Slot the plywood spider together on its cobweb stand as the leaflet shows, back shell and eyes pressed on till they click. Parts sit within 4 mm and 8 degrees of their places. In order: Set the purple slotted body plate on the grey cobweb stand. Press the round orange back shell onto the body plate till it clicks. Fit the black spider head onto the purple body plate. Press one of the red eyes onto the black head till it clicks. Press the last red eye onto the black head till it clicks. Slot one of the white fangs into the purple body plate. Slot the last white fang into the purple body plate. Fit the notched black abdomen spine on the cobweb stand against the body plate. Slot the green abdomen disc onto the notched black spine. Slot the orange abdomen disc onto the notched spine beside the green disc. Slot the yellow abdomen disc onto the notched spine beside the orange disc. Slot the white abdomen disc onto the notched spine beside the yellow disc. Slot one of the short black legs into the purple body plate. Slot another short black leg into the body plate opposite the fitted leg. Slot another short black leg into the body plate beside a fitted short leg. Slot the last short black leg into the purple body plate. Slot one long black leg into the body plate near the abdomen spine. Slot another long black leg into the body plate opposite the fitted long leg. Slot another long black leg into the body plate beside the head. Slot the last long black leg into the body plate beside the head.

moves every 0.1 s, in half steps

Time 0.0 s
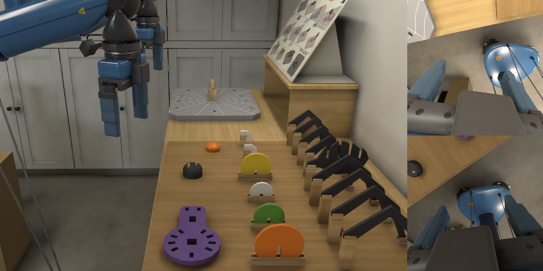C522 R462569429500600500464500407094e384524418 L460569537500600500464500407094e387535515

hold
B501502503
B504509511
B508518522
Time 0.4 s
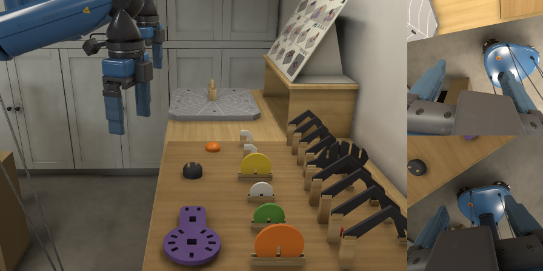C522 R464569433500600500466501406094e386524420 L460569541500600501466501406094e388535517

B512527532
B516536542
B519543551
L504504507 B521549559
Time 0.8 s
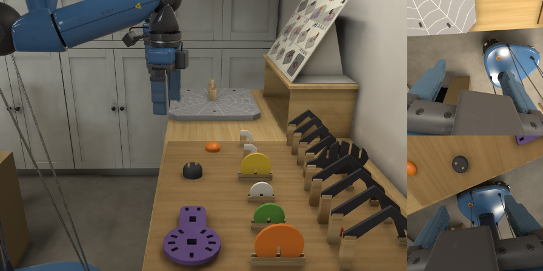C522 R479569459500600500477500403094e403525438 L462569566500600501477501403094e393535534

B522554565
B523558569
B524560572
B525562574
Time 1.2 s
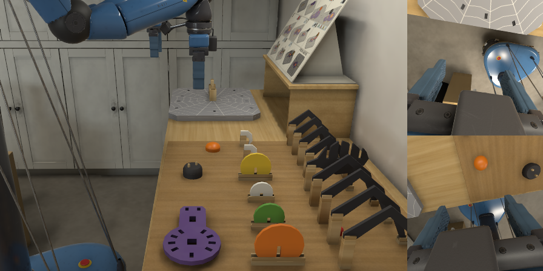C522 R498569516500600500501500400094e426524472 L456569616500600500501500400094e396535564

B524562574
B524560572
B523556568
B521552562
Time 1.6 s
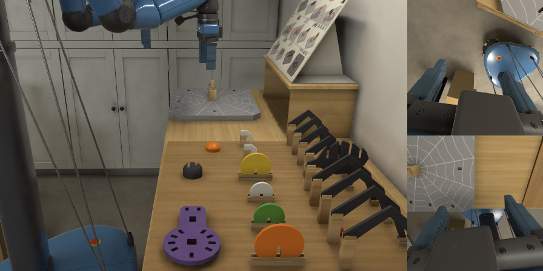C522 R503570571500600500523500403094e443524513 L440570659500600500523500403094e393535596

B519546555
B517539548
B514531539
B510523528
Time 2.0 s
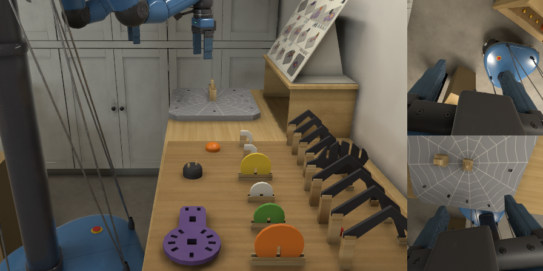C522 R499569605500600499536499407094e448524542 L425570684500600500536500407094e386535617

B507514517
B503505507
hold
hold
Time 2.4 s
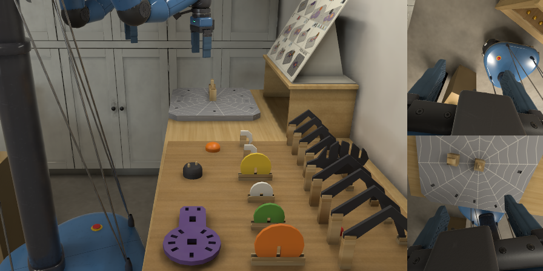C522 R498569610500600500538500407094e449524548 L422569687500600500538500407094e384535621

hold
hold
R499500506
hold
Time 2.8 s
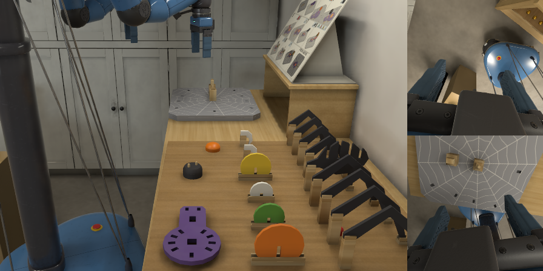C522 R498569610500600500538500407094e449524548 L422569687500600500538500407094e384535620

hold
hold
hold
R499488478500500500478 L480502490503500498500
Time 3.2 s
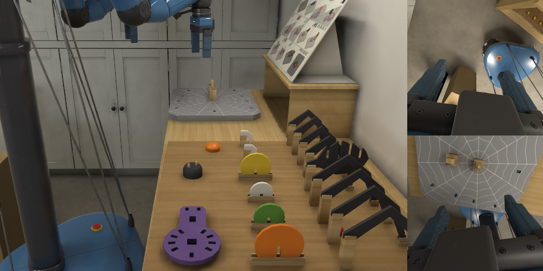C522 R498569609500600500538500407094e449524548 L422569686500600501538501407094e384535621

R498480457500498500500 L460506485505500496500
R496484426502492499500 L444508476502500499500
R495494397502488499500 L437508471498500501500
R496502382500486497500 L444506474
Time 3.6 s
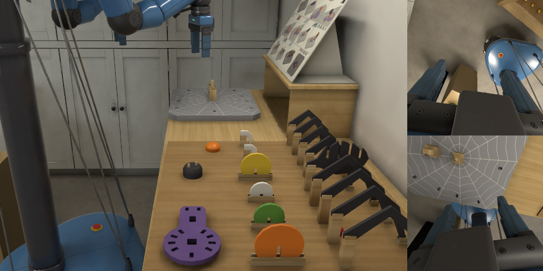C522 R497566591501600501544501410072e444530537 L410571681501600501538501407094e379535611

R499508375502484496500 L458504479498500501500
R499512375502482496500 L477504489
R497512376499480498500 L494502499500500503500
R499512378496480498500
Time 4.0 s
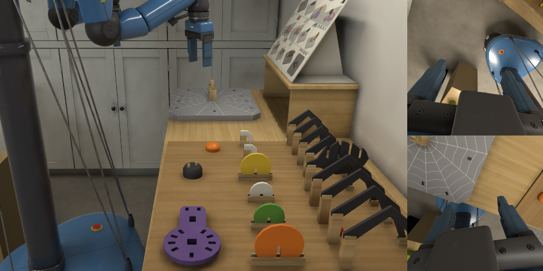C522 R497568563503600503556501417072e432534522 L405572679500600501538501407094e378535607

R499512378494478499500
R497512376494476502500
R496512375495476503500
R496514375497476502500
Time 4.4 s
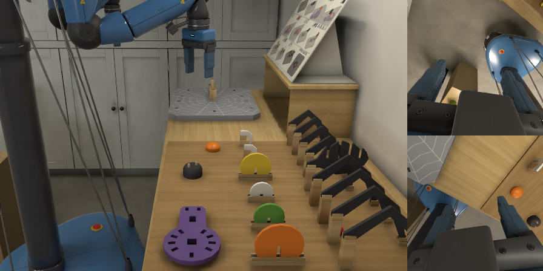C522 R496571536501600502570500429072e423535515 L405572679500600501538501407094e378535607

R496514375497474502500
R499512375497474502500
R499512375498474501500
R497512376497474500500
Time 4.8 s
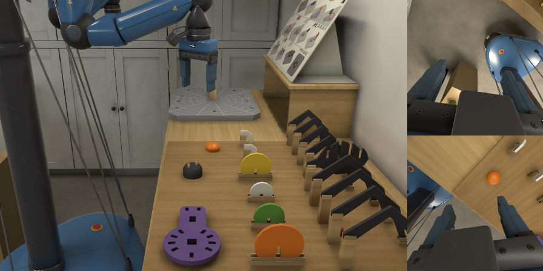C522 R495574508500600502583501444072e419535514 L405572679500600501538501407094e378535607

R499512375497474500500
R498512374497472500500
R498512374497474500500
R499512375497474500500
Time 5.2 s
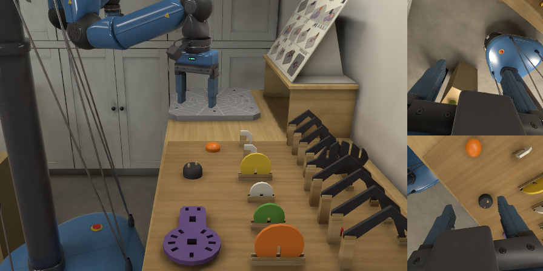C522 R495576481500600502593500462072e423535514 L405572679500600501538501407094e378535607

R498512374497474500500
R498512374497476500500
R498512374497478500500
R498512374498478501500
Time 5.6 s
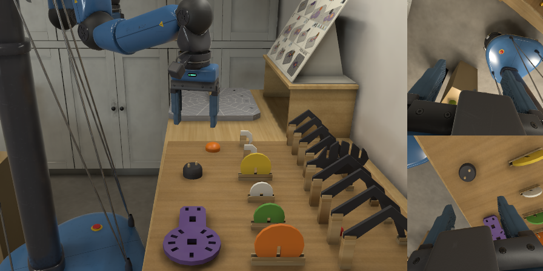C522 R494579453500600501598500480072e433534505 L405572679500600501538501407094e378535607

R498512374498480501500
R499512372497482500500
R499512375497482500500
R498512381497484500500
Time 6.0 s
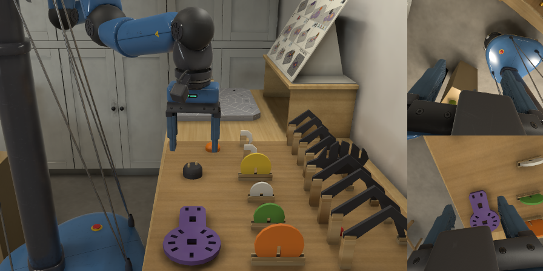C522 R494582426500600501600500494072e442529489 L405572679500600501538501407094e378535607

R498514391497488500500
R498518415498492501500
R500518441498494501500
R499512468
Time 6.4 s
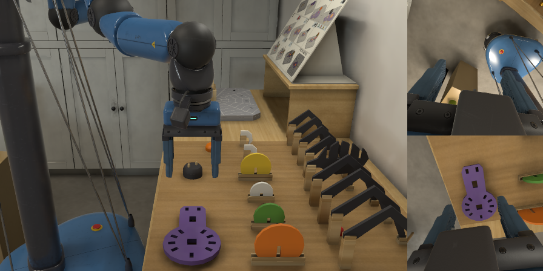C522 R493586409500600501600500500072e448522476 L405572679500600501538501407094e378535607

R500502490
hold
hold
R500500500
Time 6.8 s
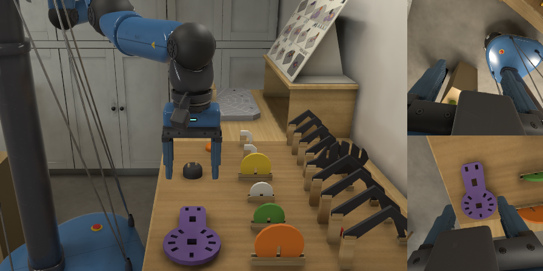C522 R493586409500600500600500500072e448522475 L405572679500600501538501407094e378535607

hold
R500504500 L499504498
R500516500e500518500 L500516500e500518500
R500534500e500536500 L500532500e501536502
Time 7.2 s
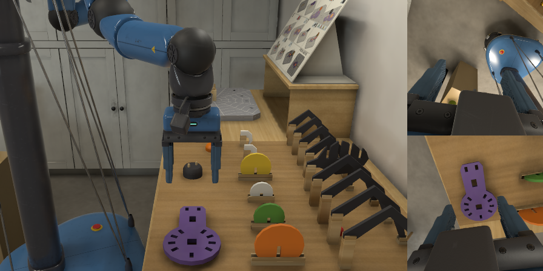C522 R493589409500600500600500500072e448523475 L405575679500600501538501407094e378536607

R500546500e500544500 L500544500e500544500
R502550499e500542500 L500552500e499542498
R500548500e500542500 L500550500e499542498
R500542500e498542501 L500542500e500542500
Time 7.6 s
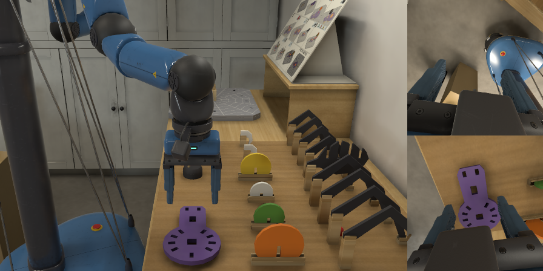C522 R493600409500600500600500500072e448533475 L405586679500600501538501407094e378546607

R500534500e498542501 L500532500e502542503
R500518500e498534501 L498518501e501532504
L498506501
hold
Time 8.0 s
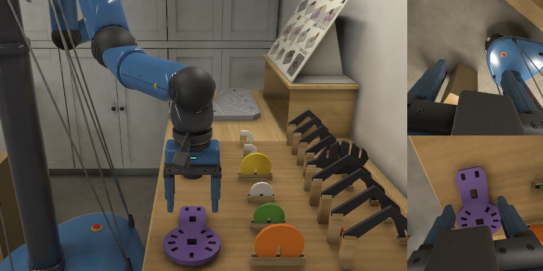C522 R493603409500600500600500500072e448540475 L405589679500600501538501407094e378553607

hold
hold
hold
R498516501
R500532503
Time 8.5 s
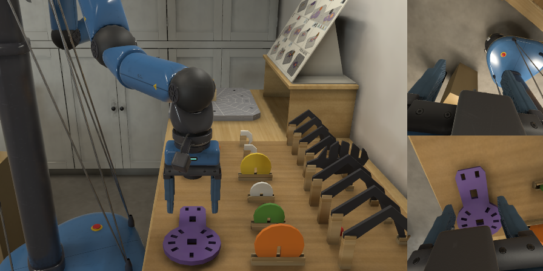C522 R493604409500600500600500500072e448539475 L405589679500600501538501407094e378553607

R500540503
R500538500499500498500
R500530500
R498520501
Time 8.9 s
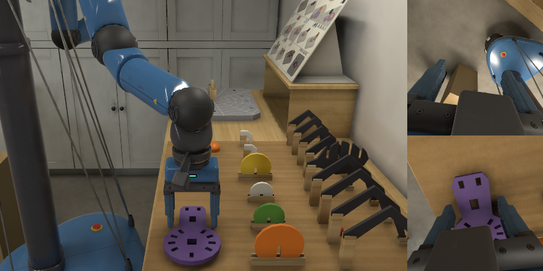C522 R493613409500600500600500500072e449539474 L405589679500600501538501407094e378553607

hold
R500502500
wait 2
R500500500500500500460
R500500500500500500460
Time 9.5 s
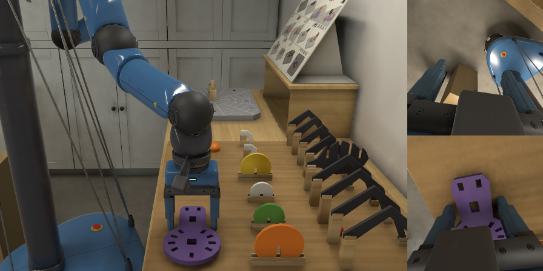C522 R493614409500600500600500500072e449539474 L405589679500600501538501407094e378553607

R500500500500500500460
hold
R500500500500500500460
R500500500500500500490
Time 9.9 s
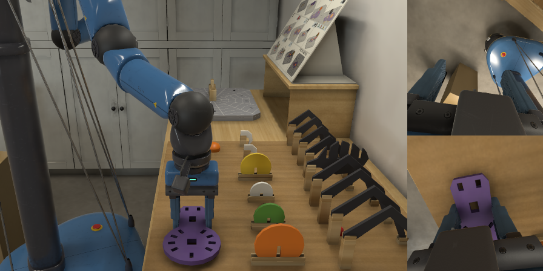C522 R493614409500600500600500500051e449539474 L405589679500600501538501407094e378553607

R500500500500500500490
R500498500500500500490
hold
R498494501
R498482501
R499466506
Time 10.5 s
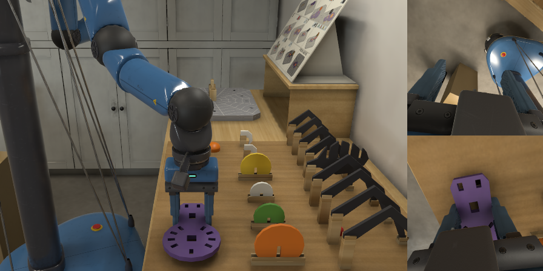C522 R493612410500600500600500500051e448539475 L405589679500600501538501407094e378553607

R502444523
R504432544
R505440565
R505456585
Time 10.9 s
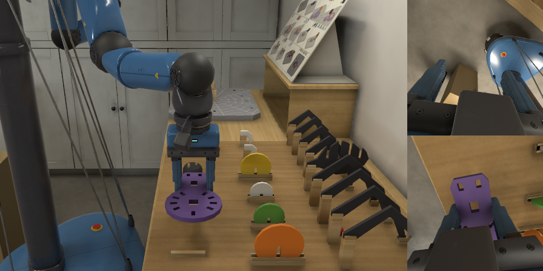C522 R494599421501600499600499500051e445544483 L405589679500600501538501407094e378553607

R507472603
R510484616
R509492622
R509498622 L500500500
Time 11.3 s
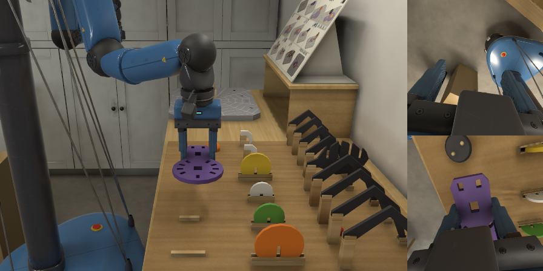C522 R496595446500600499600500500051e438550498 L405589679500600501538501407094e378553607

R509500622
R507500623
R508498625
R510498623
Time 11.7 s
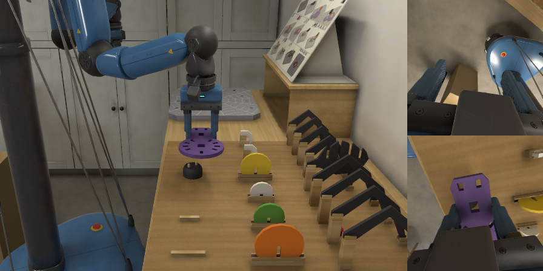C522 R498594473500600499600500500051e430552510 L405589679500600501538501407094e378553607

R509500622
R509500622
R509498622
R509498622503498500500
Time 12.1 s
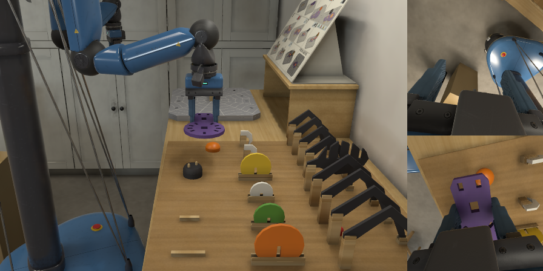C522 R500594497500600499600500500051e423553514 L405589679500600501538501407094e378553607

R510498623
R508500625
R509500622
R509500622
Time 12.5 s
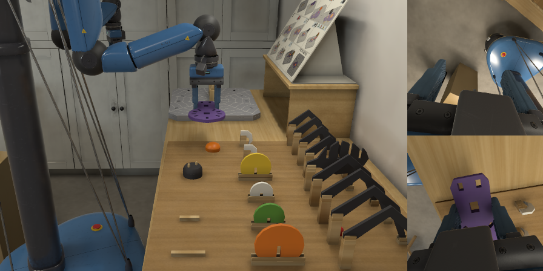C522 R502594527500600499600500501051e424553514 L405589679500600501538501407094e378553607

R510498623
R508498625
R510498623
R510498623
